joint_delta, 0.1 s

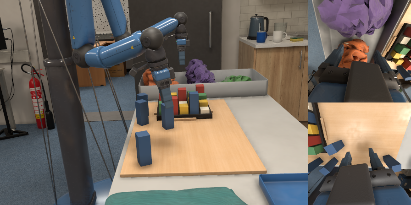R joints 30 -10 118 7 -101 -40, 370 -350 161, 18 4 -98, 21 -98 0, 55. L joints 10 6 107 0 -112 -10, 454 282 185, 0 0 -100, 0 -100 0, 94. Torso joints 815. Base. Camera 382 -1309 480, -6 95 -32, 100 4 -6

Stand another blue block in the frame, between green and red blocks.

R604514480511491373500 L500500499500500500500 B500500500
